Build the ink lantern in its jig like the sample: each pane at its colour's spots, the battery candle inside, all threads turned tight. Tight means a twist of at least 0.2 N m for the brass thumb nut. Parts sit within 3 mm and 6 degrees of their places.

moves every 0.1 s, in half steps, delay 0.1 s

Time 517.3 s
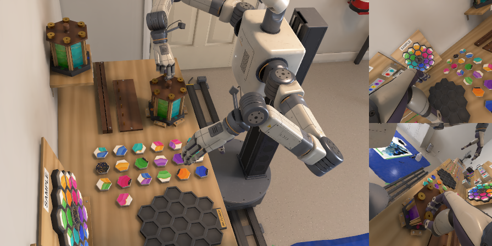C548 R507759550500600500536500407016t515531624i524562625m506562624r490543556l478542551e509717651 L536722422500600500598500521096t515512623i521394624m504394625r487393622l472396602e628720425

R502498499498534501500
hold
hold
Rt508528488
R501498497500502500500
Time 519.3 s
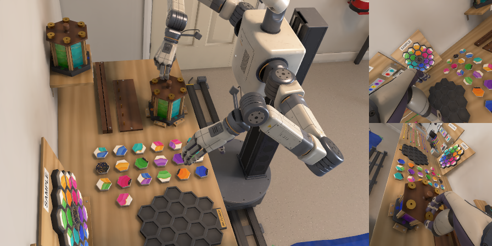C548 R507759550500600499467499406016t513531624i523562624m506563624r490543556l478542551e513705656 L536722422500600500598500521096t515512623i521394624m504394625r487393622l472396602e628720425

R497500499502522499500
R497500499502548499500
R497498499501546502500
hold
R501498497501508502500
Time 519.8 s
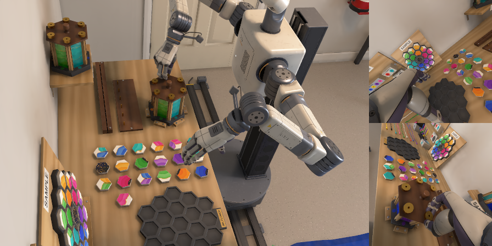C548 R507759550500600500447500415016t514531623i523563625m506562624r490543556l478542551e513703654 L536722422500600500598500521096t515512623i521394624m504394625r487393622l472396602e628720425

hold
R500498496500502500500
Rt508518494i499491497m500493497
Rt502503500i500499500m500499500
Rt500498500i500502500m500502500
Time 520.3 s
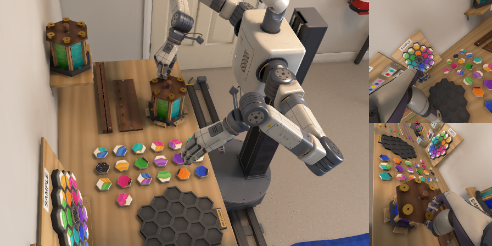C548 R507759550500600500445500417016t513531623i523563625m506562624r490543556l478542551e513703654 L536722423500600500598500521096t515512623i521394624m504394625r487393622l472396602e628720425

Rt501497500i500504500m500504500
Rt502495499i500507500m500506500r500499501l500499501
R500500500t503495500i500505501r500499502
Rt503495501r500498506l500499504
Rt501498501m500502501r500499505l501499504
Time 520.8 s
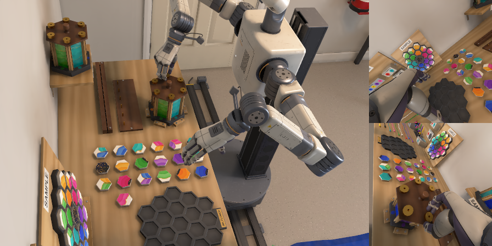C548 R507758550500600500445500417028t514525623i523569625m506568624r490542557l478541551e512703653 L537722422500600500598500521096t515512623i521394624m504394625r487393622l472396602e628720425

R498500501500494500500t501502500m500500501r500499508l501499507
R500500500500482500500t500508499i500497499m500498500r500499504l501499504
R500500500500470500500t500502500i501499500m500499500r500499504l500499504
R500500500500462500500
R498500501500466500500
